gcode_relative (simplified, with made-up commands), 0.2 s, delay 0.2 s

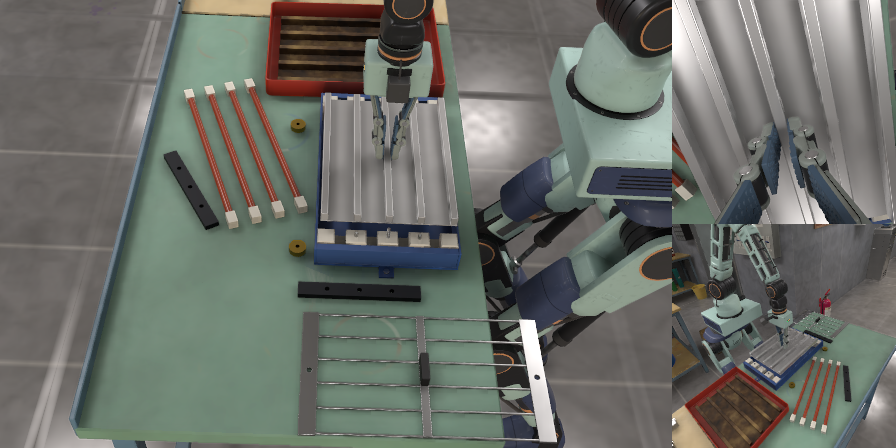R 378 51 78, 0 1 -100, -100 -1 0, 11. Base. Camera 476 982 941, -2 -66 -75, -100 -2 4

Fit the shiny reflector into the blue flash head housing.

G91 G1 X0.1 Y-0.6 Z-0.1 A0.0 B0.0 C0.0 S0.0
